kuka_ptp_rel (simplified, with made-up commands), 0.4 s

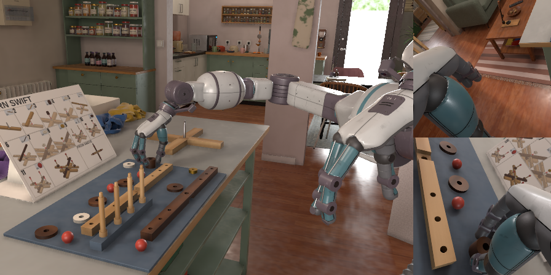R joints 101 96 -64 98 95 -53 -3, 647 -672 889, 0 0 -100, 100 9 0, 26, tips 21 34 153, 30 79 155, 6 82 154. L joints 145 54 -75 132 82 -97 77, 585 138 1089, 0 0 -100, -100 0 0, 119, tips 21 14 152, 30 -130 154, 6 -130 154. Torso joints 274. Base. Camera 1025 494 1331, -43 -86 -28, -90 44 3

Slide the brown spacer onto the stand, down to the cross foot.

R: PTP_REL {A1 0.56, A2 0.75, A3 1.17, A4 -0.27, A5 1.10, A6 -1.72, A7 -1.00}
R: GRIP(8.4)
R: SET_thumb({thumb_x 2.6, thumb_y 25.0, thumb_z -11.2})
R: SET_index({index_x -0.7, index_y -16.4, index_z -7.2})
R: SET_middle({middle_x 0.7, middle_y -10.6, middle_z -4.0})
L: PTP_REL {A1 0.03, A2 0.08, A3 0.05, A4 0.08, A5 0.05, A6 0.00, A7 0.01}
